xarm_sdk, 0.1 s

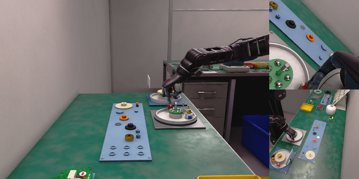R 447 -302 59, 0 -1 -100, 98 19 0, 0, tips 20 39 69, 14 41 105, 5 36 63, -8 33 58, -19 33 52. Base. Camera 445 591 332, 16 -96 -24, -99 -16 -1
arm.set_servo_cartesian([446.6, -301.7, 59.5, 179.9, 0.6, 100.8])
arm.set_gripper_position(0)
arm.move_thumb(19.6, 38.5, 68.8)
arm.move_index(14.3, 40.7, 104.7)
arm.move_middle(5.0, 36.2, 62.7)
arm.move_ring(-8.5, 33.4, 57.7)
arm.move_little(-19.0, 32.7, 52.0)
base.move(0.0, 0.0, 0.0)

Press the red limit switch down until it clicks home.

arm.set_servo_cartesian([446.0, -302.2, 62.5, 177.3, -1.7, 102.1])
arm.move_thumb(18.1, 37.5, 67.8)
arm.move_index(14.2, 40.3, 105.1)
arm.move_middle(5.0, 36.3, 63.1)
arm.move_ring(-8.4, 33.9, 56.1)
arm.move_little(-18.9, 33.0, 50.7)
base.move(0.0, 0.1, 0.0)
